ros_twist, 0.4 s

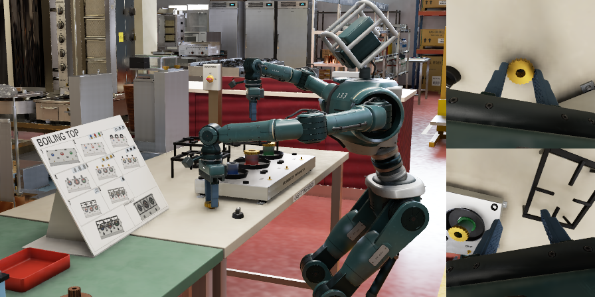R 385 -362 1009, -1 -1 -100, 0 -100 1, 65. L 582 328 842, -1 0 -100, 28 -96 0, 43. Base. Camera 659 2232 1362, -6 -98 -18, -100 6 0

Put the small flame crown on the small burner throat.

right_twist: {linear: {x: 0.000, y: 0.000, z: 0.000}, angular: {x: 0.00, y: 0.00, z: 0.00}}
right_gripper: {position: 0.065}
left_twist: {linear: {x: -0.001, y: -0.002, z: 0.055}, angular: {x: 0.00, y: 0.00, z: -0.07}}
left_gripper: {position: 0.032}
cmd_vel: {linear: {x: 0.000, y: 0.000}, angular: {z: 0.000}}
